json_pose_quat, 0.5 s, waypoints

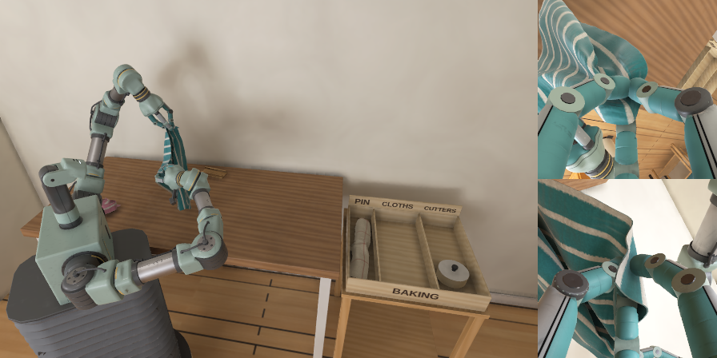R 342 183 1157, -38 88 -28, -50 6 86, 0, tips 0 -5 148, 9 6 148, -6 3 148. L 417 281 1310, 47 0 -88, 76 50 41, 0, tips 0 8 146, 7 -1 145, -8 -6 147. Base. Camera 272 -1027 1880, 33 76 -55, 91 -41 -2
{"right": {"position": [0.342, 0.183, 1.157], "rotation": [0.012, -0.335, 0.727, 0.599], "gripper": 0.000, "thumb": [0.000, -0.005, 0.148], "index": [0.009, 0.006, 0.148], "middle": [-0.006, 0.003, 0.148]}, "left": {"position": [0.417, 0.281, 1.310], "rotation": [0.209, 0.483, 0.842, 0.121], "gripper": 0.000, "thumb": [0.000, 0.008, 0.146], "index": [0.007, -0.001, 0.145], "middle": [-0.008, -0.006, 0.147]}, "base": [0.000, 0.000, 0.000]}

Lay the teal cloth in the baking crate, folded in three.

{"right": {"position": [0.317, 0.209, 1.220], "rotation": [0.150, -0.187, 0.875, 0.422], "gripper": 0.018, "thumb": [0.000, 0.014, 0.136], "index": [-0.015, -0.009, 0.132], "middle": [0.018, -0.010, 0.131]}, "left": {"position": [0.419, 0.352, 1.290], "rotation": [0.207, 0.428, 0.879, 0.023], "gripper": 0.005, "thumb": [0.000, -0.006, 0.138], "index": [-0.010, 0.006, 0.134], "middle": [0.011, 0.006, 0.133]}}
